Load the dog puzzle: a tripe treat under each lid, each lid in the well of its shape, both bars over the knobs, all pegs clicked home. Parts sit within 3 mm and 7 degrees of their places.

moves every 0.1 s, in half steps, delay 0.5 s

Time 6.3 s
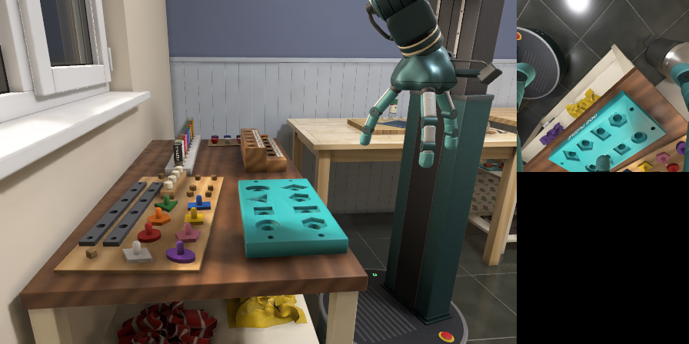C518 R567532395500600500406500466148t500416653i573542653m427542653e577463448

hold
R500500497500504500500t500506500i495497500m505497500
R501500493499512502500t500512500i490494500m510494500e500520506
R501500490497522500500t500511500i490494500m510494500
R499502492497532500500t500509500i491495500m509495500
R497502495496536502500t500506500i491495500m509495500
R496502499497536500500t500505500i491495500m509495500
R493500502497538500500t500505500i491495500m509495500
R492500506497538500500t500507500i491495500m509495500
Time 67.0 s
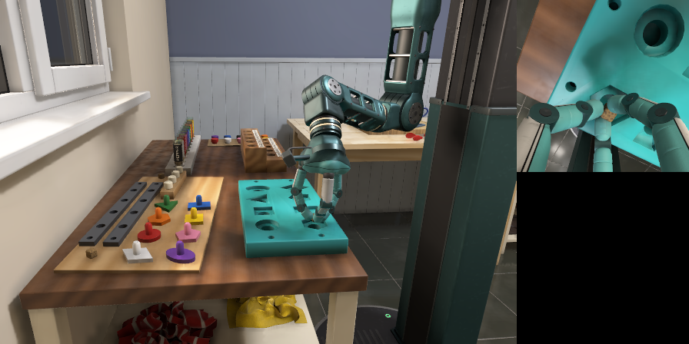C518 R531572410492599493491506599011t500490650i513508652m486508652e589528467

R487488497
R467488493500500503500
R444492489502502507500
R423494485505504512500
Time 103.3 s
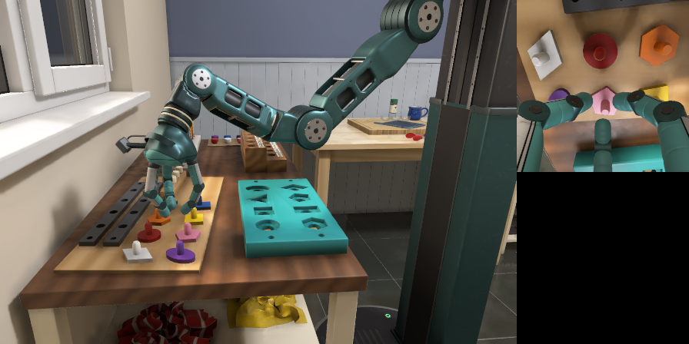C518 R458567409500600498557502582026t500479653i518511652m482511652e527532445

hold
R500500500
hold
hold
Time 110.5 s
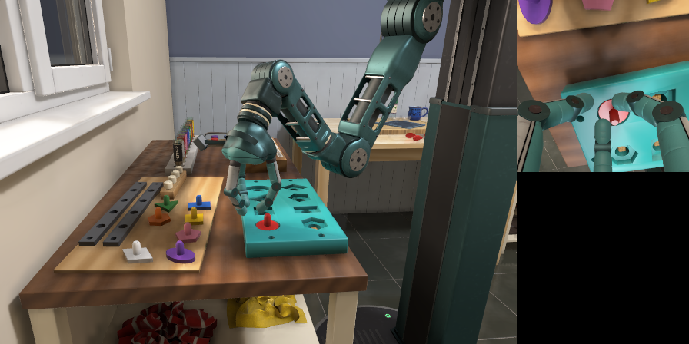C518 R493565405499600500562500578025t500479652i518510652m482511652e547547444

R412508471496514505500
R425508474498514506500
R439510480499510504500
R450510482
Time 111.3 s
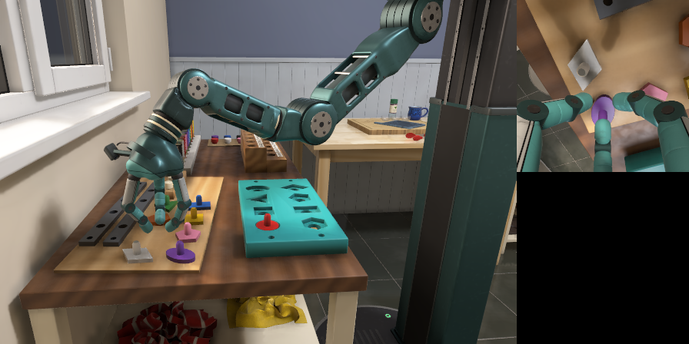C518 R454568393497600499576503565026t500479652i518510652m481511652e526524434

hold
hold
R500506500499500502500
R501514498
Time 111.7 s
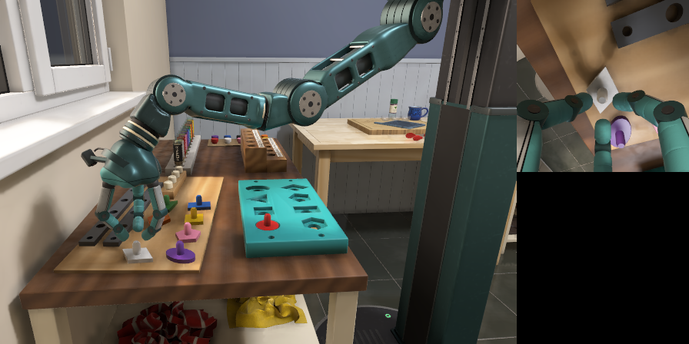C518 R447570390496600499576504564026t500479652i518510652m481511652e522518432

R502524501
R502528501
R500526500
R500518500
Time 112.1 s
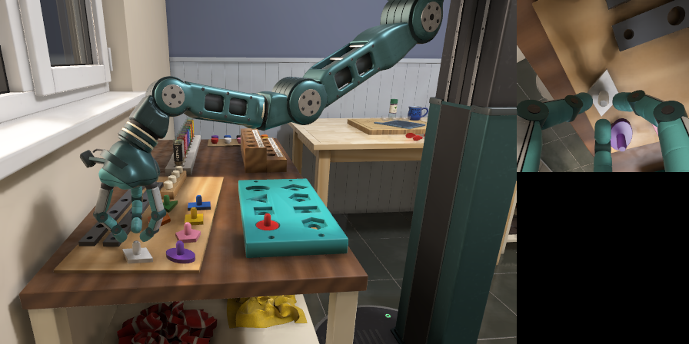C518 R447571390495600498576505564026t500479652i518510652m481511652e522518433

R500508500
hold
hold
Rt500502500i498499500m502499500
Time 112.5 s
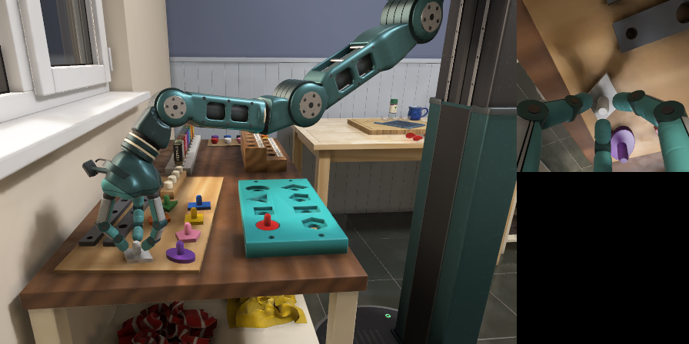C518 R447576390495600498576505564026t500479652i518510652m481511652e522519433

Rt500504500i496498500m504498500
hold
Rt500504500i496498500m504498500
Rt500504500i496498500m504498500
Rt500504500i496498500m504498500
Rt500504500i496498500m504497500
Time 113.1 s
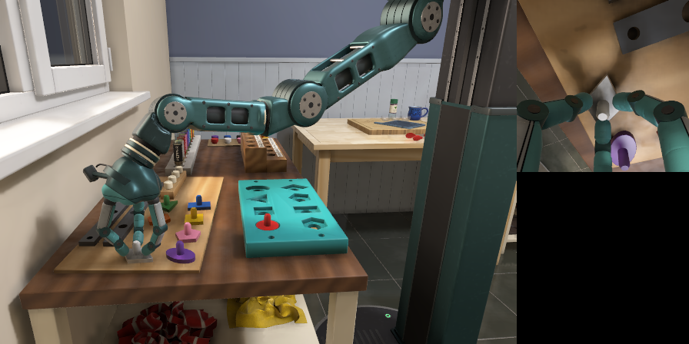C518 R447577390495600498576505564024t500480652i517510652m482510652e522519433

Rt500504500i499499500m502499500
Rt500503498i495497497m505497497
Rt500506496i490494494m510494494
Rt500509494i486492491m514492491
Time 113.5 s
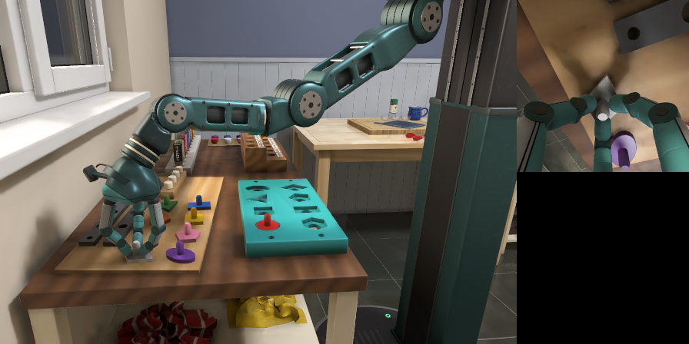C518 R447577390495600498576505564014t500485652i513507652m487508653e522519433

hold
Rt500509496
Ri488493493
hold
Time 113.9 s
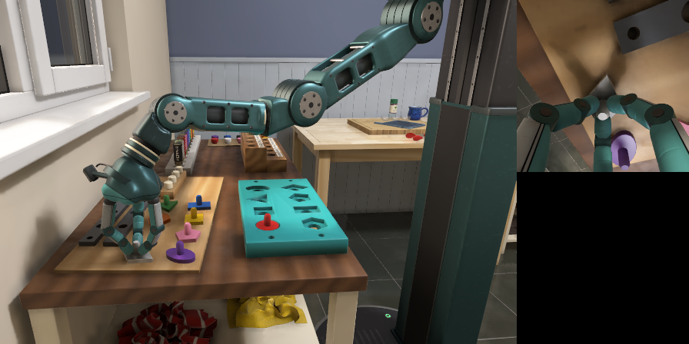C518 R447577390495600498576505564010t500487652i511507652m488507652e522519433

hold
R500492500e502496501
R500478500e502482501
R500464500e502468501
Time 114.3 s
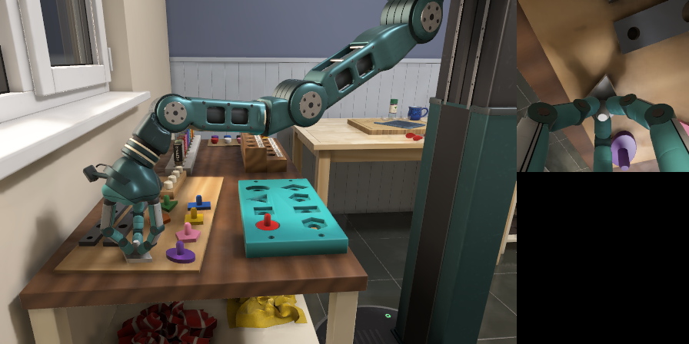C518 R447577390495600498576505564009t500487651i511506652m489506652e522519433

R500452500e502462501
R502452501e502464501
R500460500e502464501
R500468500e500464500
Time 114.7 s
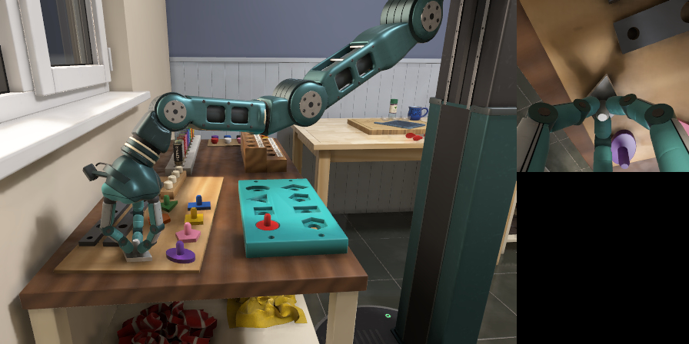C518 R447576390495600498576505564009t500487651i511506652m489506652e522519433

R500466500e500464500
R500462500e502464501
R500464500e502464501
R500466500e502464501
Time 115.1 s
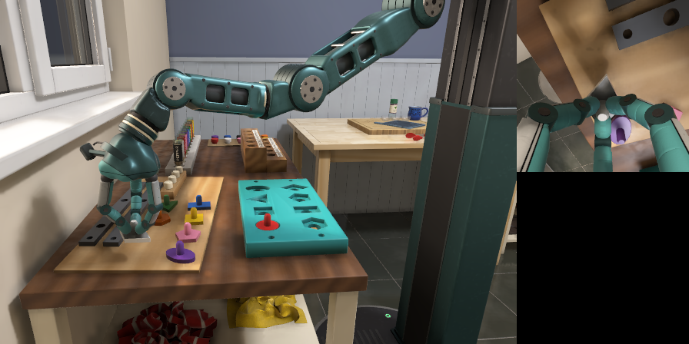C518 R447565390495600498576505564009t500487651i511506652m489506652e522509433

R500466500e502464501
R500466500e502464501
R500464500e502464501
R500468500e502464501
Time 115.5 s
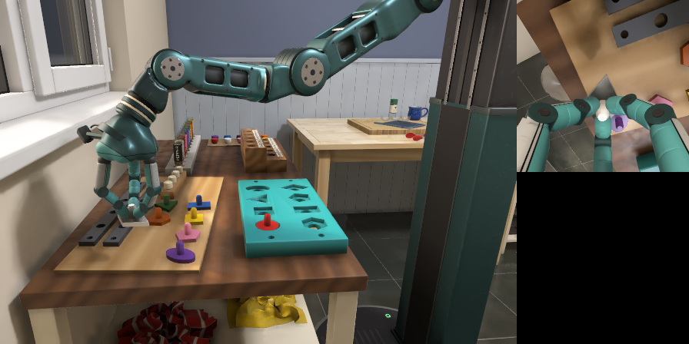C518 R447558390495600498576505564009t500487651i511506652m489506652e522501433

R500478500e502466501
Re502480501
R500498500
hold
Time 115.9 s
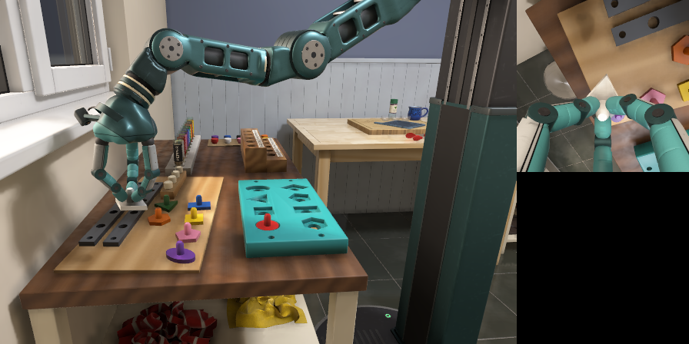C518 R447551390495600498576505564009t500487651i511506652m489506652e522496433

hold
hold
R508500506
R517504517500498500500
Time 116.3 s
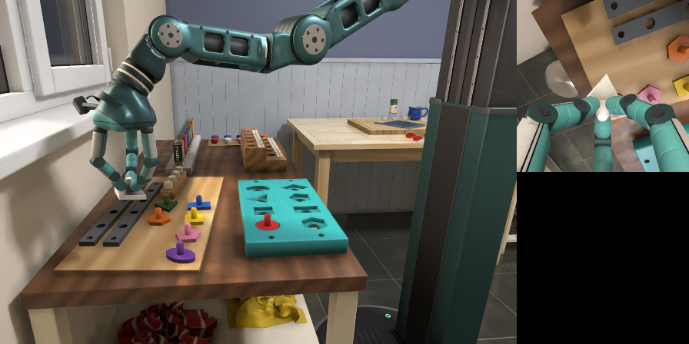C518 R447547390495600498576505564009t500487651i511506652m489506652e522489433

R534510534500494500500
R549512547500490500500
R565516560500488500500
R573516569500486500500
R577520573501484498500
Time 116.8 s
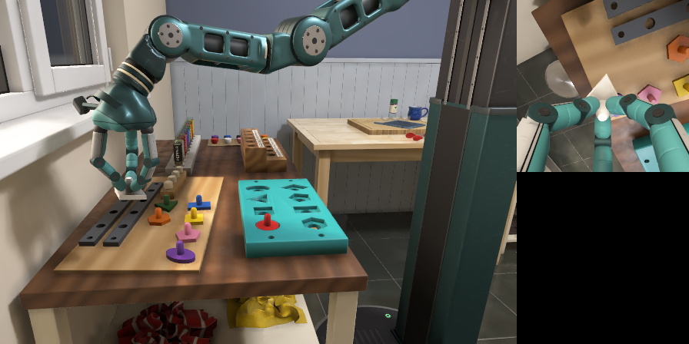C518 R448547391495600498576505564009t500487651i511506652m489506652e523490433

R577520573501484498500
R577520573501484498500
R579520574500484497500
R577520573500484497500
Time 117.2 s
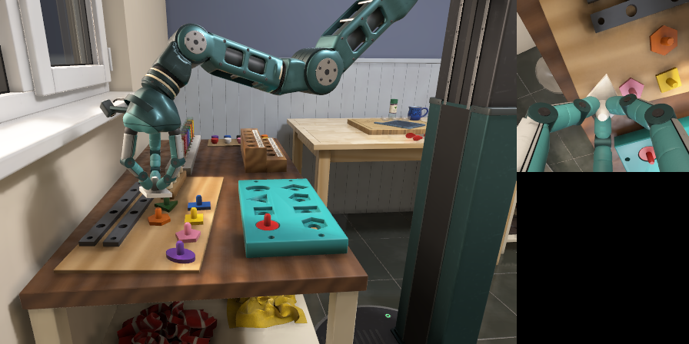C518 R460550402494600497571506570009t500487651i511506652m489506652e536510444

R576520574501484498500
R576522574501484498500
R577522573501484498500
R577520573501484498500
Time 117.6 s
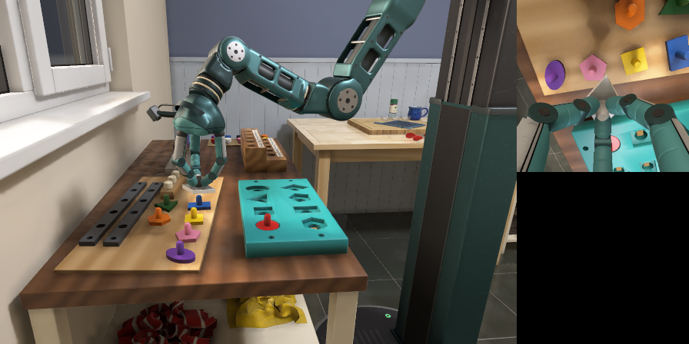C518 R477555418495600497562506578009t500487651i511506652m489506652e551522455

R577520573500484500500
R576520572500486500500
R574520570501486498500
R567518564501482498500
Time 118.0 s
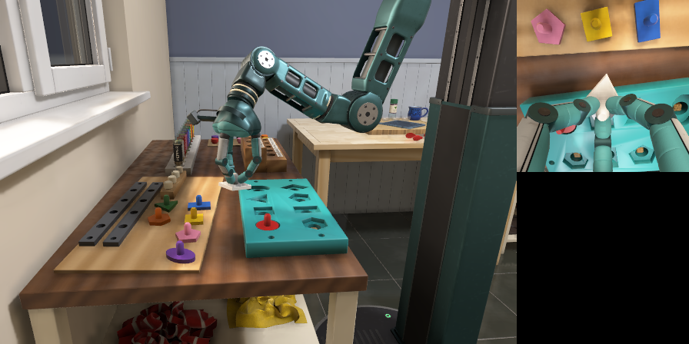C518 R494559434495600496553506585009t500487651i511506652m489506652e568529463

R559516555501482498500
R548514546501488498500
R537512537
R527510528501498498500
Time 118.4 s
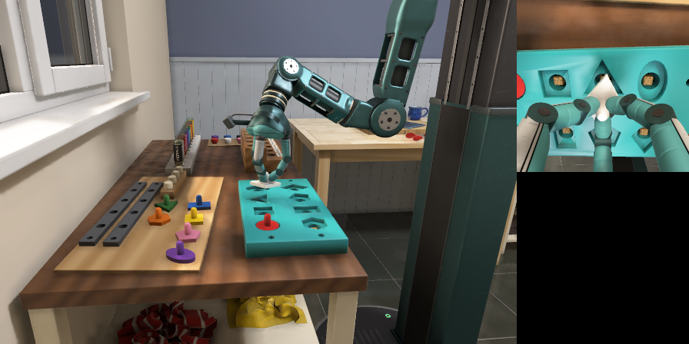C518 R511563449495600496542506590009t500487651i511506652m489506652e584531467

R519508518
R511506509
hold
hold
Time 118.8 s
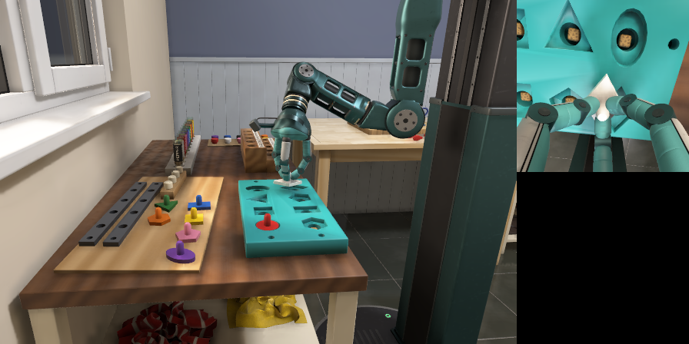C518 R522566459495600495533506594009t500487651i511506652m489506652e591532466

hold
R497504503503500497500
R496512505
R497516503501500498500
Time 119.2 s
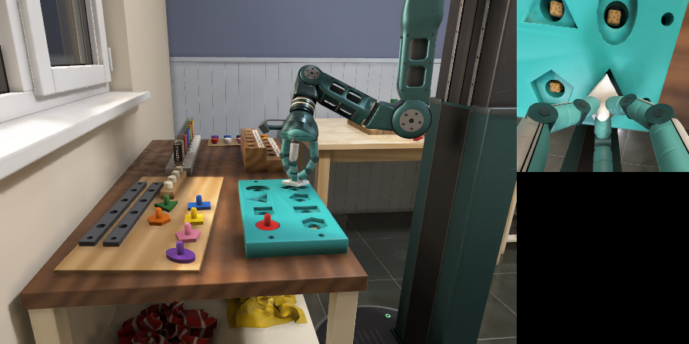C518 R527568464496600495532506595009t500487651i511506652m489506652e595531465

R499516502
R500516500
R500512500
R500506500
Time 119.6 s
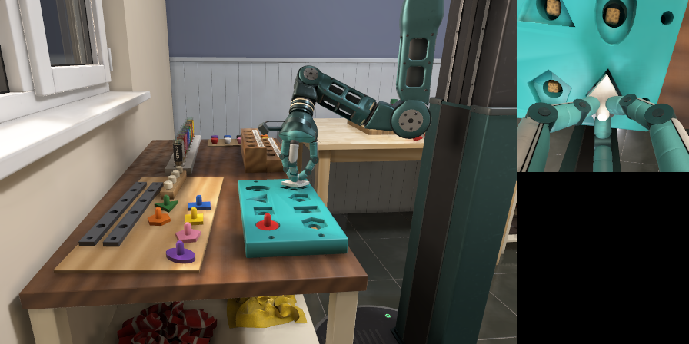C518 R526569464497600497532504595009t500487651i511506652m489506652e594531465

hold
hold
Rt500505498i494496497m506496497
Rt500501500i499500500m501500500
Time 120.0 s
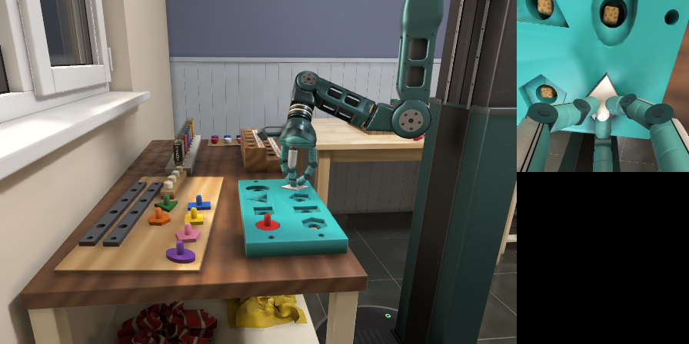C518 R526573464498600497532504595009t500487651i511506652m489506652e594531465

R500500500t500499500i501500500m499500500
Rt500498500i501501500m499501500
Rt500498499i502501499m498501499
Rt500497500i502501500m498501500
Rt500495500i505503500m495503500
hold
Rt500497500
Ri502501500
hold
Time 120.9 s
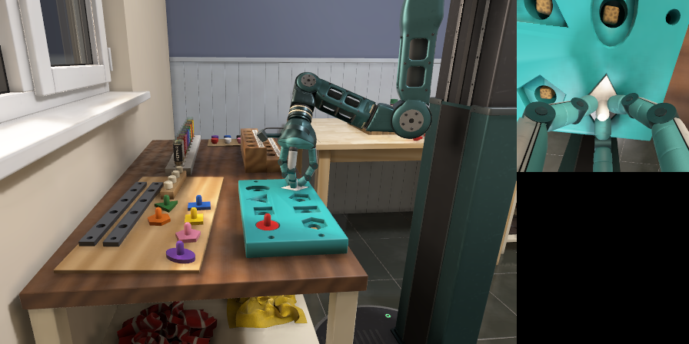C518 R526573464498600497532504595014t500485652i513507652m487508652e594531465

R500498500
R500490500t500499500
R500482500
R488472498
R471462494
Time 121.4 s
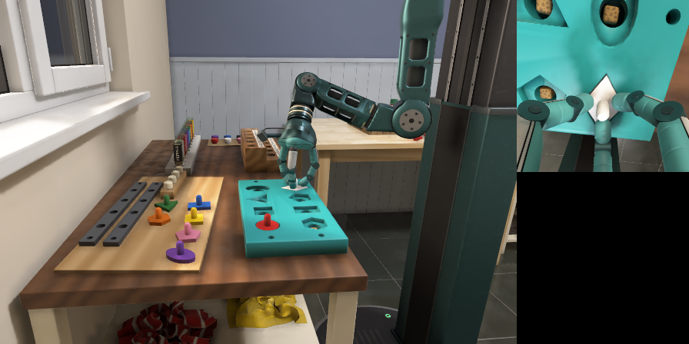C518 R526573464498600497532504595024t500480652i518510652m482510652e595531465

R447466489501506498500
R423482483501518498500
R406496478500524497500
R396502475500522500500
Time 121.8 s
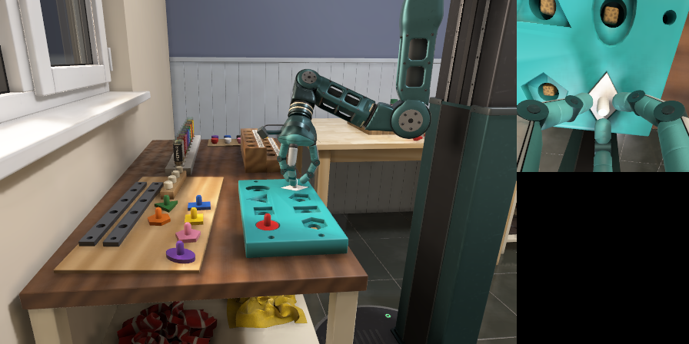C518 R526570464498600497532504595025t500479652i518510652m482510652e594531465

R393504475500520500500
R393506475500520500500
R392506477502522501500
R390506475502522501500
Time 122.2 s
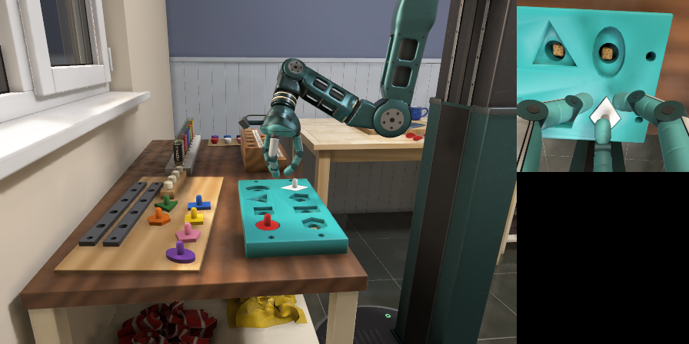C518 R513565462499600498540503592025t500479652i518510652m482510652e583531468

R393506475502520501500
R393506475502520501500
R399506478500522503500
R409504481500524503500
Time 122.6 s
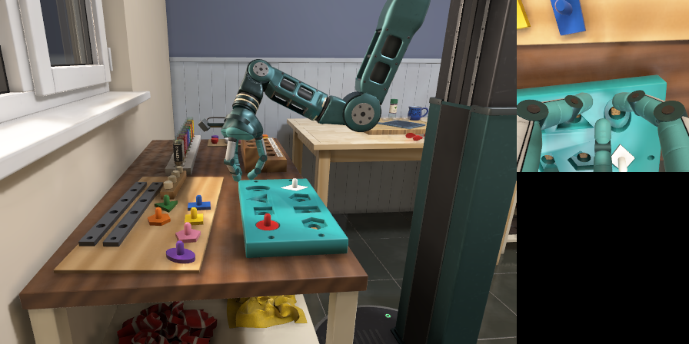C518 R486566456500600499556501583025t500479652i518510652m482510652e560527468

R422506484500520500500
R436508486500512500500
R452510491500506503500
R468512494
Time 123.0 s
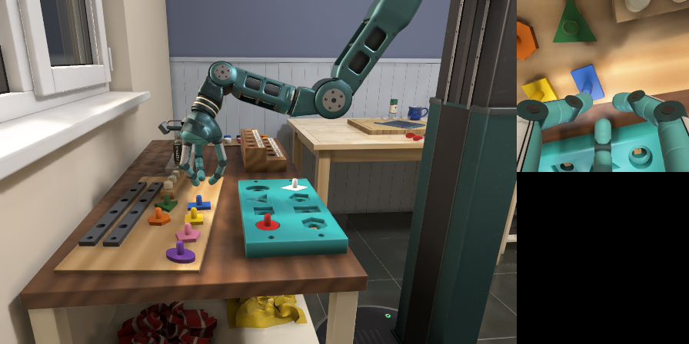C518 R466567451500600500567500575025t500479652i518510652m482510652e545520466

R481510497
hold
hold
hold
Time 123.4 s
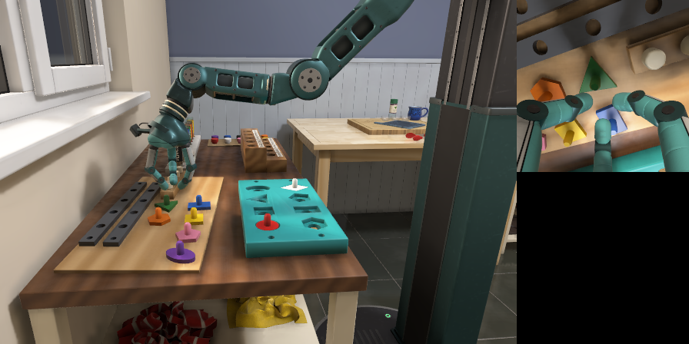C518 R449568447500600500576500565025t500479652i518510652m482510652e528507463

R503508500
R503518500
R501526498501500498500
R500528497
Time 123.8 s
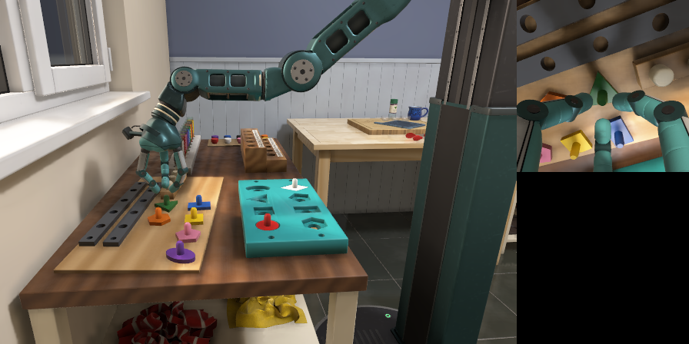C518 R447570447499600500576501565025t500479652i518510652m482510652e526504463

R501526498
R500520500
R499510502
hold
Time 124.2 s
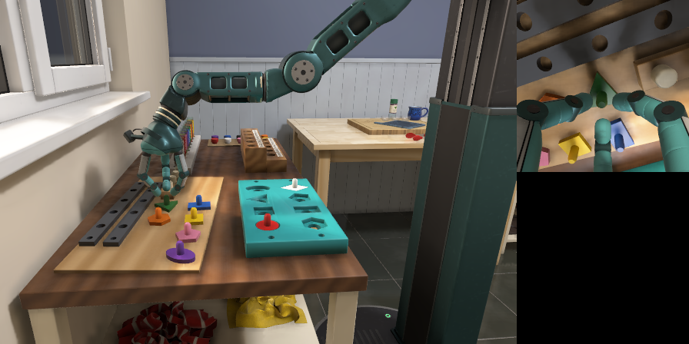C518 R447573447500600500576500565025t500479652i518510652m482510652e525504463

hold
hold
Rt500503500i497498500m504498500
hold
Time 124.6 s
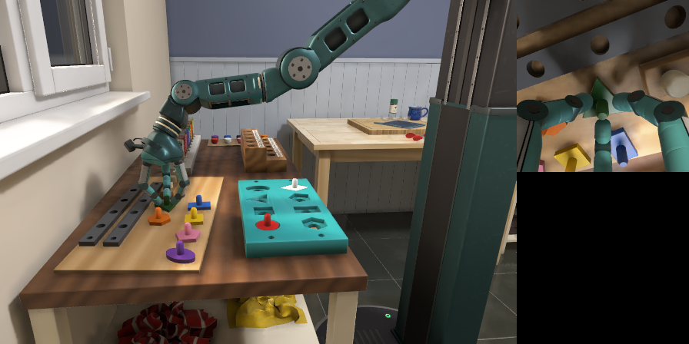C518 R447577447500600500576500565025t500479652i518510652m482510652e524502462

Rt500503500i497498500m504498500
Rt500503500i496498500m504498500
Rt500503500m504498500
Rt500503500i496498500m504498500
Rt500503501i496498500m504498500
Rt500504501i496498500m501500500
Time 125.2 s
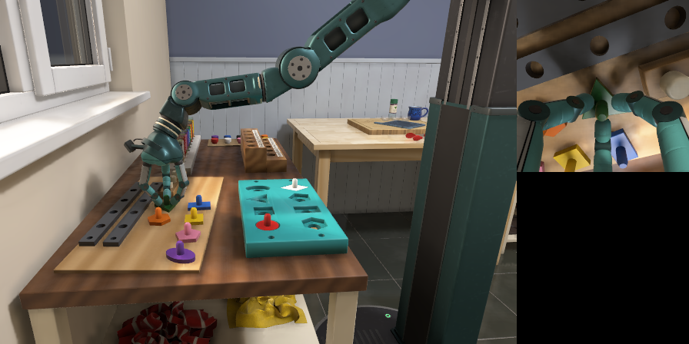C518 R447577447500600500576500565020t500481652i516509652m485509652e524502462

Rt500502499i496498498m505497497
Rt500506496i491495494m510494494
hold
hold
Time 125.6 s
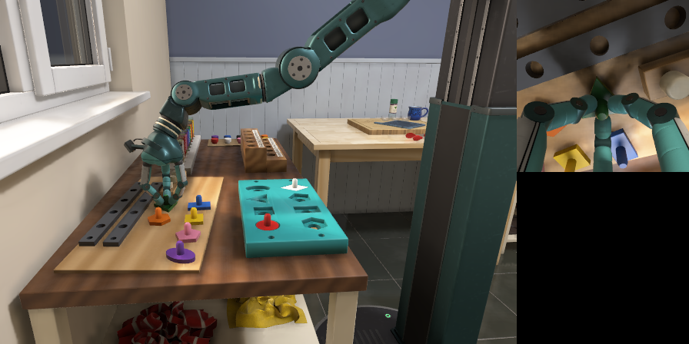C518 R447577447500600500576500565013t500484652i513507652m488507653e524502462

R500494500i493496496
R500482500
R507466498
R520450498
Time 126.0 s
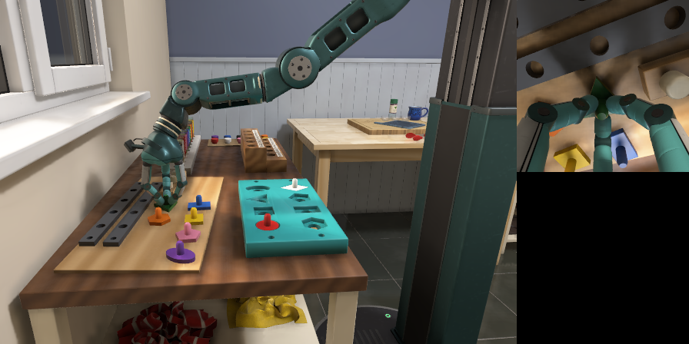C518 R447577447500600500576500565010t500485652i511506652m489506652e524502462

R543452499500496500500
R571466500500490500500t500507496i491495495m510494494
R593484498500486500500t500508496i490494494m511493493
R608496496500486500500t500509495i489493493m512492492
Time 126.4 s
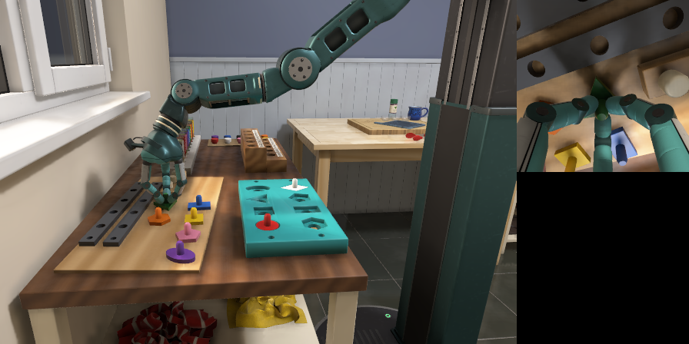C518 R447575447500600500576500565009t500485652i511506652m490506652e526504462

R610502496500486497500
R610504496500486497500m512493493
R608506496500486497500
R605506497498486499500
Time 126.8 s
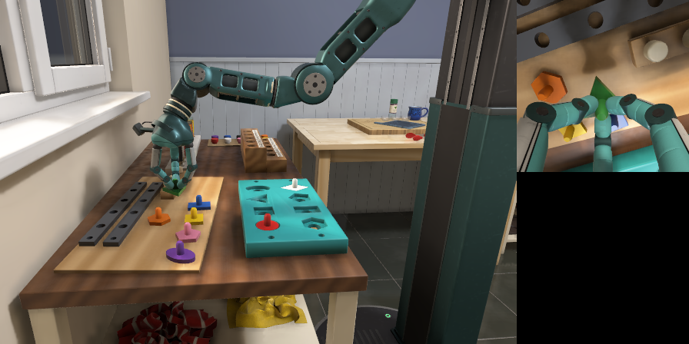C518 R458566446499600500573501569009t500486651i511506652m490506652e540516463

R591504498500486500500
R572504498501490498500
R551506498500494497500
R535508498
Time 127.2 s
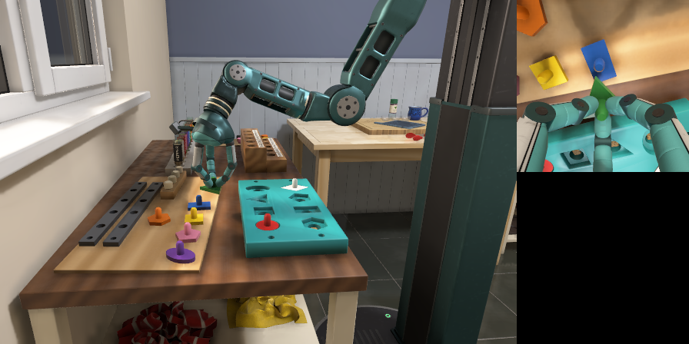C518 R479566446499600500566501575009t500486651i510506651m490506652e555525464

R520506498
hold
hold
R500500500
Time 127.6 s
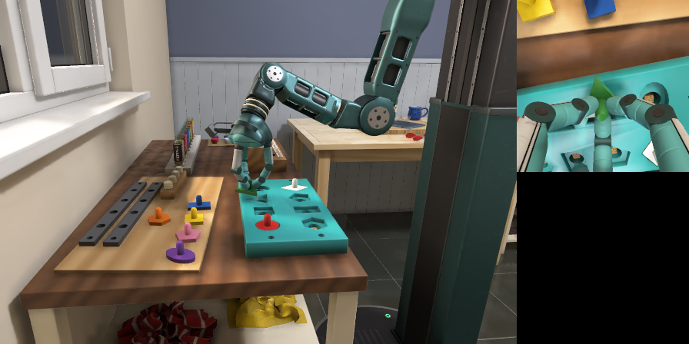C518 R500567445499600500559501581009t500486651i510506651m490506652e574530465

hold
R500504500501502498500
R499510502501504498500
R499514502501504498500
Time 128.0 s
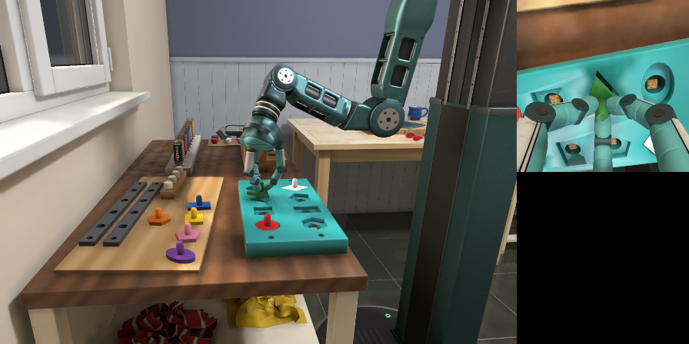C518 R504568445500600500558501581009t500486651i510506651m490506652e577531465

R502518501501504498500
R502518501
R500516500
R500510500
Rm511492493
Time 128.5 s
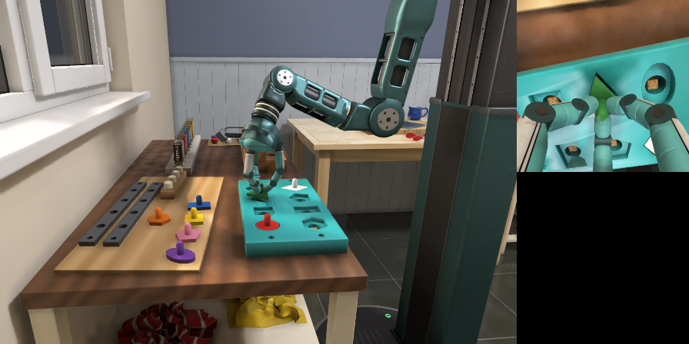C518 R504570445501600500560499580009t500486651i510506651m490506652e577531465

Rm511492493
Rm511492493
Ri490493494m511492493
Rt500504498i495496497m506496497
